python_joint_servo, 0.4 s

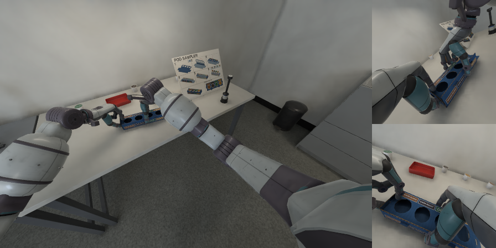R joints 74 16 -35 91 26 -85 41, 855 -22 28, -7 21 -97, 100 -2 -7, 54, tips 20 8 153, 21 108 155, 9 56 79. L joints 71 36 -37 97 56 -55 5, 843 119 47, 17 -26 -95, -82 50 -28, 12, tips 22 -35 153, 23 -81 155, 9 -55 93. Torso joints 386. Base. Head -23 45. Camera 225 -31 539, 65 -27 -71, -39 -92 0
right.servo_j([1.297, 0.277, -0.608, 1.580, 0.460, -1.481, 0.723])
right.gripper.move(0.054)
right.move_thumb(0.020, 0.008, 0.153)
right.move_index(0.021, 0.108, 0.155)
right.move_middle(0.009, 0.056, 0.079)
left.servo_j([1.241, 0.634, -0.646, 1.691, 0.974, -0.952, 0.085])
left.gripper.move(0.012)
left.move_thumb(0.022, -0.035, 0.153)
left.move_index(0.023, -0.081, 0.155)
left.move_middle(0.009, -0.055, 0.093)
torso.move(0.386)
base.move(0.000, 0.000, 0.000)
head.move(-0.399, 0.790)

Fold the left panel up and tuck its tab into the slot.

right.servo_j([1.297, 0.275, -0.611, 1.579, 0.457, -1.480, 0.725])
right.gripper.move(0.038)
right.move_thumb(0.025, 0.039, 0.151)
right.move_index(0.024, 0.076, 0.152)
left.servo_j([1.256, 0.619, -0.654, 1.685, 0.972, -0.975, 0.096])
left.gripper.move(0.011)
left.move_thumb(0.022, -0.036, 0.153)
